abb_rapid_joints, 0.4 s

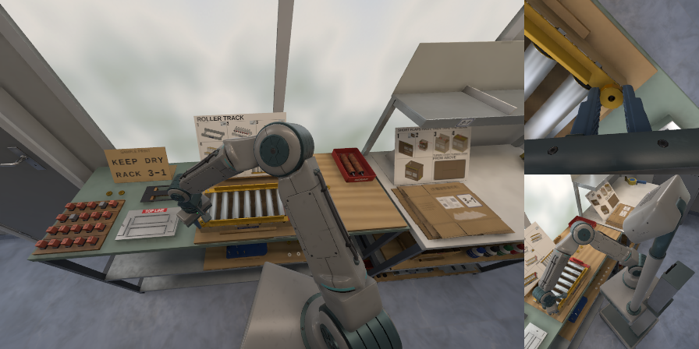R joints -41 47 42 99 -39 51 29, 232 502 90, -1 0 -100, -95 32 1, 23. Torso joints 584. Base. Head 18 48. Camera -2 174 734, 64 21 -74, 31 -95 0
MoveAbsJ [-41.3,46.9,42.4,98.7,-39.2,50.6,29.3], vmax, fine, tool0;
g_MoveTo 23.4;
Set_torso [584.5];
Set_base [0.0,0.0,0.0];
Set_head [18.0,48.0];

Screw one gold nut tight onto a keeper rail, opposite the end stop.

MoveAbsJ [-49.0,42.8,30.5,98.9,-28.2,46.3,75.3], vmax, fine, tool0;
g_MoveTo 18.5;
